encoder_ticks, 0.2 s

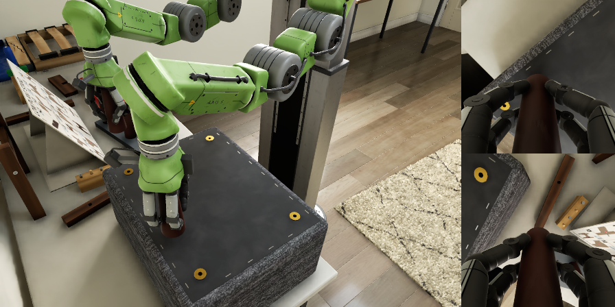R joints -11 4 71 42 112 157 -174, 550 -110 273, 0 0 -100, 44 -90 0, 17, tips 19 -16 146, 18 17 146, -18 17 146, -18 -17 146. L joints 6 34 34 45 118 150 153, 643 253 272, 0 -1 -100, -76 -65 0, 17, tips 19 15 146, 18 -17 146, -18 -18 146, -18 17 146. Torso joints 757. Base. Camera 849 618 744, -54 -55 -64, -71 70 0
1928,2089,2854,2523,3320,3838,74,17,19,-16,146,18,17,146,-18,17,146,-18,-17,146,2112,2440,2439,2561,3393,3757,3786,17,19,15,146,18,-17,146,-18,-18,146,-18,17,146,757,0,0,2048

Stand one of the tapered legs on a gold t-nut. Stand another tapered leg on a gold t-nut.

1936,2067,2875,2529,3318,3842,63,2,18,2,138,20,-10,133,-16,-10,133,-16,10,133,2103,2421,2466,2563,3374,3776,3776,2,17,-2,138,20,10,133,-16,10,132,-16,-9,134,757,14,40,2091
